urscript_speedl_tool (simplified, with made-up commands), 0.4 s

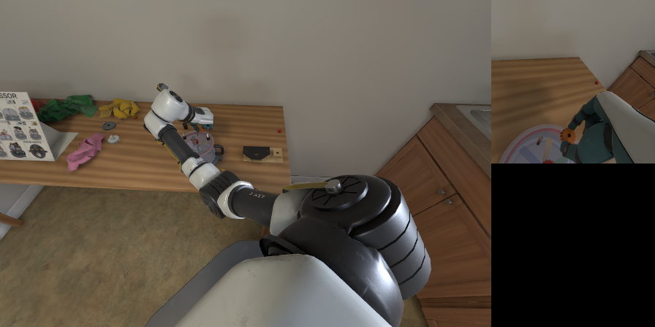R -177 517 578, -15 97 19, 80 0 59, 9, tips 16 29 124, 16 63 126, 6 44 66, -10 41 59, -22 40 54. Base. Head -43 53. Camera 690, 0 80 61, 100 0 0

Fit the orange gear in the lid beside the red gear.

speedl(in_tool([0.040, -0.103, 0.078, 0.03, 0.00, -0.09]), a=5)
rq_move(255)
set_thumb([0.000, 0.000, 0.000])
set_index([0.000, 0.000, 0.000])
set_middle([0.000, 0.000, 0.000])
set_ring([0.000, -0.001, 0.002])
set_little([0.000, 0.000, 0.000])
set_base([0.000, 0.000, 0.000])
set_head([0.00, 0.00])
